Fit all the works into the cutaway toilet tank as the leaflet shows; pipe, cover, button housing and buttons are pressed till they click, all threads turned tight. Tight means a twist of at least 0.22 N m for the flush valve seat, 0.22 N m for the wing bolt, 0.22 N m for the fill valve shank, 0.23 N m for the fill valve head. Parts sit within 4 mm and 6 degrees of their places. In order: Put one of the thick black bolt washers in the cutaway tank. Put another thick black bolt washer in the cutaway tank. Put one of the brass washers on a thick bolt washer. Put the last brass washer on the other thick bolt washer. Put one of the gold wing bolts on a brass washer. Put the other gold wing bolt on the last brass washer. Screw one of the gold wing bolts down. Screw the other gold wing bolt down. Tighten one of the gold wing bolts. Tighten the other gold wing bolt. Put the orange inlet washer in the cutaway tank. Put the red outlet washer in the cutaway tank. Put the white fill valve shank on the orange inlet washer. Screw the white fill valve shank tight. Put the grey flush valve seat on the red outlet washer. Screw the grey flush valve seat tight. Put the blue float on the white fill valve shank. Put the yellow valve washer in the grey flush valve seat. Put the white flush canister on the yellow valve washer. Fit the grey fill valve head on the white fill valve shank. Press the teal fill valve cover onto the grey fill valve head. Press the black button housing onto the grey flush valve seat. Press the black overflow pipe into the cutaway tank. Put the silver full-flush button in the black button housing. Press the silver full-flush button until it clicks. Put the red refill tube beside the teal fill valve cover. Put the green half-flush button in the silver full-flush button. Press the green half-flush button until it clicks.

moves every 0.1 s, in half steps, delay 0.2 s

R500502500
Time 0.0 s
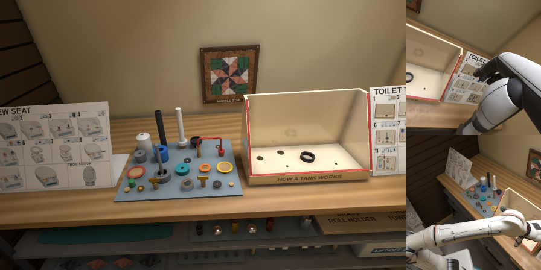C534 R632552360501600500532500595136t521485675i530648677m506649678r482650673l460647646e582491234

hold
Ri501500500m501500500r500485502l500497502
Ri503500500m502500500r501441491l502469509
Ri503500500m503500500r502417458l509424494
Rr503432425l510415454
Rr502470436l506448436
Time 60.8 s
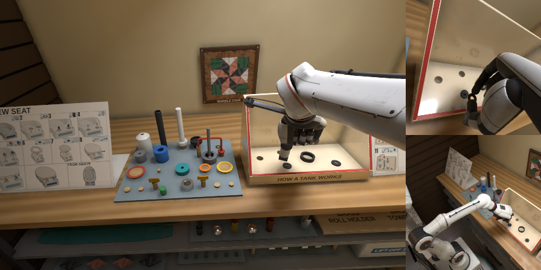C534 R565605379500600500557500582005t524547655i525583657m509563592r485560582l469558574e556525247

R608532523502530496500
R608532521502528496500
R606534521502528496500
R606534521502526496500
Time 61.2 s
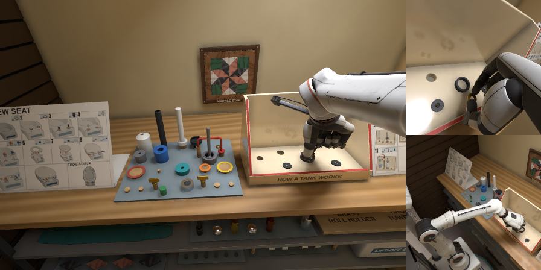C534 R588611384500600499574501567005t524547655i525583657m509563592r485560582l469558574e553523259

R594534518500522496500
R573532514500516496500
R547526508502510496500
R520516502
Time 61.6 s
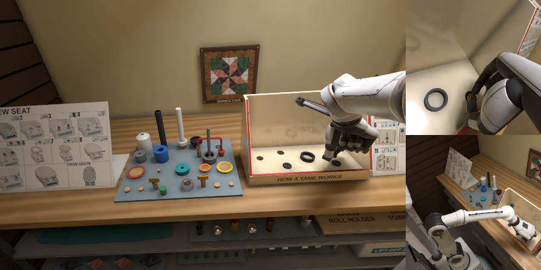C534 R607618388500600499584501555005t524547655i525583657m509563592r485560582l469558574e555522272

hold
hold
R500502500
R500508500
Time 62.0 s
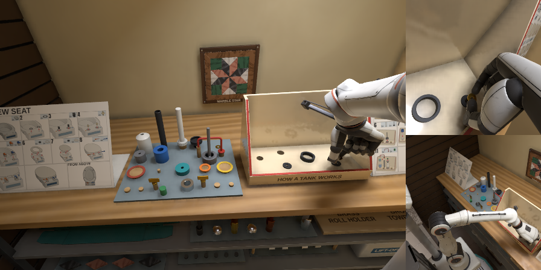C534 R610619388501600500585499553005t524547654i525583657m509563592r485560582l469558574e555522273

R500522502
R500530502
R502526500
R500516498
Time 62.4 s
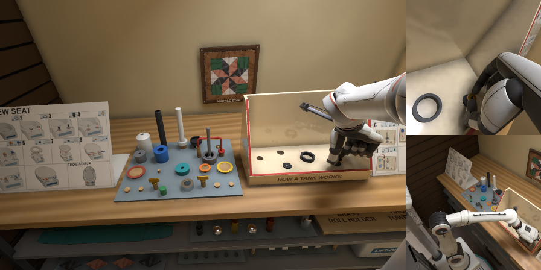C534 R610623388501600500585499553005t524547654i525583657m509563592r485560582l469558574e556522275

hold
R500502500
hold
hold
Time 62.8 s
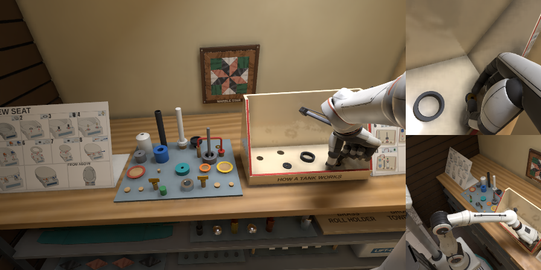C534 R610625388501600500585499553005t524547654i525583657m509563592r485560582l469558574e556522275

Rt500502499i500498499
Rt500499500i500499500
Ri500501500
Rt500498500i500502500
Rt500497500i500504500
Rt500498500i499505500m500499506r500498504l501498503
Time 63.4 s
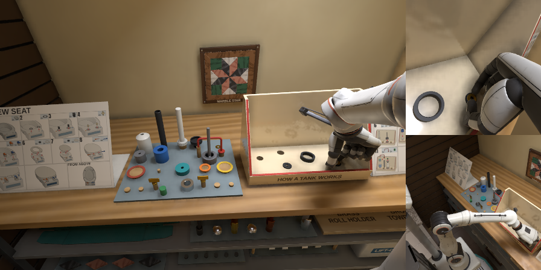C534 R610625388502600500585499553006t524546654i525584657m509563592r485560582l469558574e556522275

Rm500499510r501496505l501497505
Rm500499510r500498509l500499503
R498490498m500500503l500500502
R496472498m499500503r500501505l501500502
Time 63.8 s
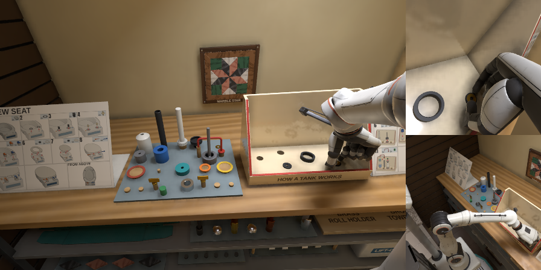C534 R610625388502600500585499553010t524544654i525589657m509562601r486556588l469556579e556522275

R481454490m499500503r500500503l501500502
R458450473r500500502l500500502
R434456457500502502500m500500502l500500502
R419474446l500500502
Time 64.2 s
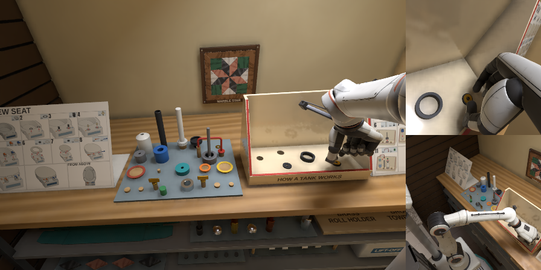C534 R606616386502600500585498553010t524544654i525590657m509561604r486557593l469556581e554522268

R413490445l501500502
R413500445l501500502
R421500448498500502500
R438498459l500499501
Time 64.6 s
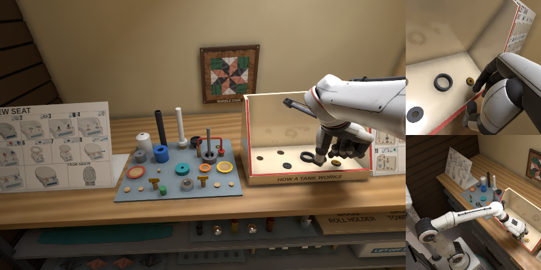C534 R588612374502600501585498552010t524544654i525590657m509561605r486557594l470556583e553524252

R460496473
R483500489
hold
R500504500
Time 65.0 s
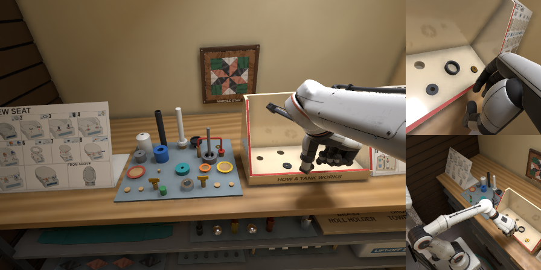C534 R579611368502600501585498552010t524544654i525590657m509561605r486557594l469555584e555526245

hold
Rt506503501i500504502m500501502
Rt535519502i497528511m499500520r500499507l501500502
Rt559543491i503574506m497540564r498513549l500499519
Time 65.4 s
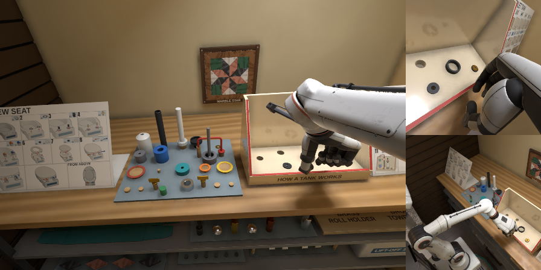C534 R579611368501600501585499552010t525544655i525591657m509561605r486557594l469555584e555526245

Rt559565472i508591489m495614562r491573576l490531557
Rt529574456i511577470m499642519r490634542l475591552
Rt490564458i511539475m501604479r493622497l470609516
Rt484535475m502541476r498566474l481582478
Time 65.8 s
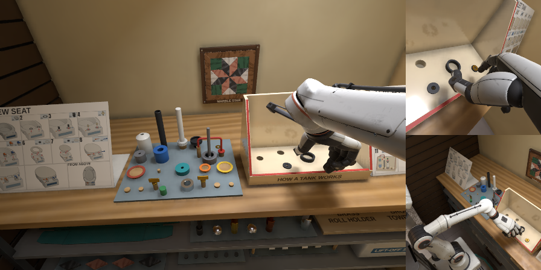C534 R579611368501600501585499552046t597611631i531688652m504669676r478632673l460590645e555526245

Rt490511493i502497503m500508493l495532479
Rt501489509i492466528m499471517r500491507l500507493
Rt494469518i487422541m499404522r503435524l503477515
Rt478450516i489386529m502365475r508377495l516417518
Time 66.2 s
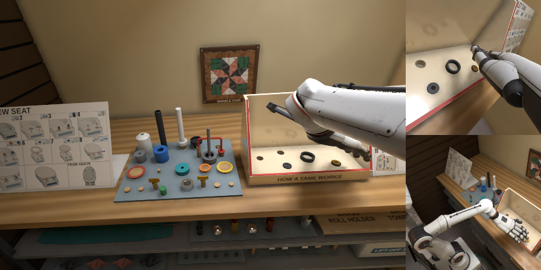C534 R579611368501600501585499552032t582643610i534692651m506702659r476694649l441671625e555526245

Rt460439501i497404508m503395438r509383441l525391475
Rt462450491m504455441r506435431l521419447
Ri501483496l514472448
Rt488488496i500496499m501497490r501498490
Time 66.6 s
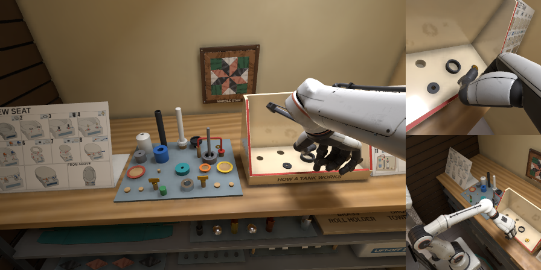C534 R579611368501600500585499552000t544577621i524572678m508563617r485558610l465557609e555526245

Rt494497496i500498499m500500493r500500492l501501491
R491494507500498500500t496498497i501497499
R473480516498494500500t498498498i500498499
R454462526496490502500t499499499
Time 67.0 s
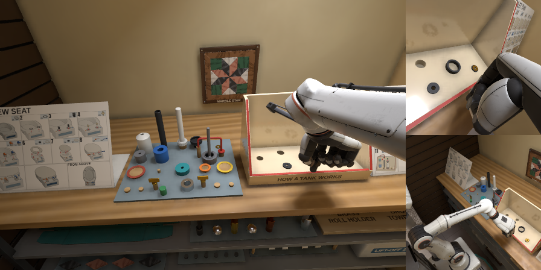C534 R578610369501600501585499553000t531564615i524569677m509562606r486557595l468555585e555526246

R438450529494486504500i500499500
R428438532494482504500i500499500
R426436532492480505500i500500501
R424434532493478507500
